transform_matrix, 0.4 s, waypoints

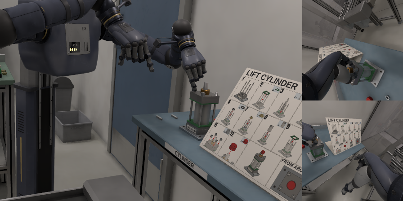R 467 -108 254, 1 26 -97, 100 -5 0, 72, tips 15 -12 123, 15 106 124, 6 44 74, -10 40 66, -21 39 60. L 552 142 171, 27 21 -94, -58 81 1, 5, tips 16 -34 124, 16 -63 126, 6 -45 63, -10 -42 56, -22 -41 51. Base. Camera 1055 -957 427, -51 82 -26, 84 54 9
right matrix: 0.049 0.999 0.014 0.467 0.965 -0.051 0.259 -0.108 0.259 0.001 -0.966 0.254; gripper: 0.072; thumb: 0.015 -0.012 0.123; index: 0.015 0.106 0.124; middle: 0.006 0.044 0.074; ring: -0.010 0.040 0.066; little: -0.021 0.039 0.060
left matrix: -0.767 -0.582 0.272 0.552 -0.543 0.813 0.210 0.142 -0.343 0.013 -0.939 0.171; gripper: 0.005; thumb: 0.016 -0.034 0.124; index: 0.016 -0.063 0.126; middle: 0.006 -0.045 0.063; ring: -0.010 -0.042 0.056; little: -0.022 -0.041 0.051
base: 0.000 0.000 0.000

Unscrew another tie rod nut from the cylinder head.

right matrix: 0.050 0.999 0.015 0.468 0.964 -0.052 0.259 -0.108 0.259 0.001 -0.966 0.254; middle: 0.006 0.043 0.075; ring: -0.010 0.041 0.066; little: -0.021 0.039 0.061
left matrix: -0.922 0.199 0.334 0.552 0.186 0.980 -0.069 0.141 -0.341 -0.002 -0.940 0.172; gripper: 0.006; thumb: 0.016 -0.032 0.124; index: 0.017 -0.063 0.126; little: -0.022 -0.041 0.052
base: 0.000 0.000 -0.001
